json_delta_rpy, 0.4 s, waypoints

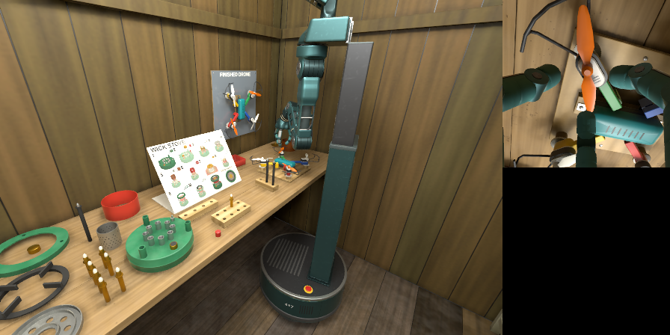R 263 -241 916, 0 0 -100, -88 48 0, 47, tips 0 -34 152, 27 16 152, -27 16 152. Base. Camera -160 1112 1352, 39 -83 -40, -90 -43 1

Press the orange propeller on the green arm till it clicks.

{"arm": {"grip": 0.22, "thumb": {"thumb_x": 0.0, "thumb_y": 8.2, "thumb_z": 0.0}, "index": {"index_x": -6.2, "index_y": -3.3, "index_z": 0.0}, "middle": {"middle_x": 6.5, "middle_y": -4.4, "middle_z": 0.0}}, "base": {"forward": -0.1, "left": 0.0, "turn_left": 0.0}}
